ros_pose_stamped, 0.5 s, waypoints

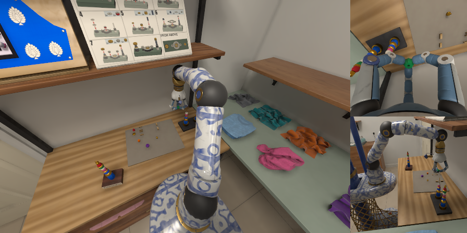R 556 -173 986, 0 0 -100, 78 62 0, 18, tips 0 -17 132, 15 8 132, -15 8 132. Base. Camera 14 115 1500, 65 -32 -69, -44 -90 0
pose: {position: {x: 0.5562, y: -0.1734, z: 0.9864}, orientation: {x: -0.435, y: -0.900, z: -0.002, w: 0.001}}
gripper: {position: 0.0179}
thumb: {thumb_x: 0.0000, thumb_y: -0.0170, thumb_z: 0.1316}
index: {index_x: 0.0152, index_y: 0.0080, index_z: 0.1324}
middle: {middle_x: -0.0146, middle_y: 0.0080, middle_z: 0.1317}
base: {forward: 0.0000, left: 0.0000, turn_left: 0.000}

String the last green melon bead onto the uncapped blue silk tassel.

pose: {position: {x: 0.5568, y: -0.2407, z: 0.9873}, orientation: {x: -0.436, y: -0.900, z: 0.000, w: 0.000}}
gripper: {position: 0.0031}
thumb: {thumb_x: 0.0000, thumb_y: -0.0156, thumb_z: 0.1307}
index: {index_x: 0.0109, index_y: 0.0055, index_z: 0.1301}
middle: {middle_x: -0.0117, middle_y: 0.0066, middle_z: 0.1299}
base: {forward: 0.0001, left: -0.0001, turn_left: 0.000}
